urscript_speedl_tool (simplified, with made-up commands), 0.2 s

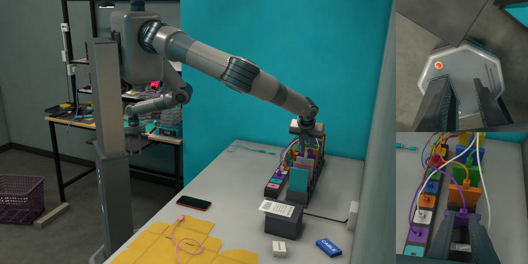R 460 605 1428, 24 83 50, 90 1 -44, 25. L -369 868 1995, 6 97 -23, 97 0 26, 40. Base. Camera 1605, 0 35 94, 100 0 0

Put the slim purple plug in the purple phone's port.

right: speedl(in_tool([-0.007, -0.021, -0.185, 0.02, -0.01, -0.07]), a=5)
right: rq_move(206)
left: speedl(in_tool([0.000, 0.000, 0.000, 0.00, 0.00, 0.00]), a=5)
left: rq_move(175)
set_base([0.000, 0.000, 0.00])
